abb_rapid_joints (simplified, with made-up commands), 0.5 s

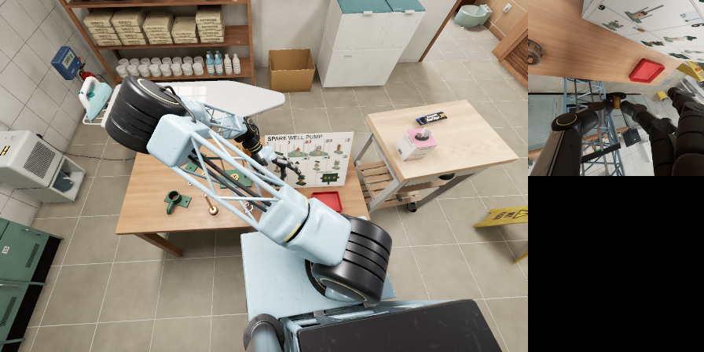R joints -56 66 -44 114 29 55 69, 469 64 1000, -46 -45 -76, 32 -89 33, 10, tips 0 -17 176, 30 94 176, 0 17 178, -30 94 176. Torso joints 746. Base. Camera 6 194 1879, 49 -7 -87, -15 -99 0
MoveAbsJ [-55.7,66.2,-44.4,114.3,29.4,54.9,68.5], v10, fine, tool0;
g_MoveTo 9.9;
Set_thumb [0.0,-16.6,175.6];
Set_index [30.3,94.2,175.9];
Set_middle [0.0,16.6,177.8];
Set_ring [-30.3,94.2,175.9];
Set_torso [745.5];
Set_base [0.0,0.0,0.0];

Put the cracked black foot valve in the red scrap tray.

MoveAbsJ [-43.3,66.1,-43.8,119.7,39.9,50.6,68.8], v200, fine, tool0;
g_MoveTo 0.0;
Set_thumb [0.0,-9.9,173.1];
Set_index [30.3,94.3,175.9];
Set_middle [0.0,6.0,174.0];
Set_base [-0.2,0.0,0.0];
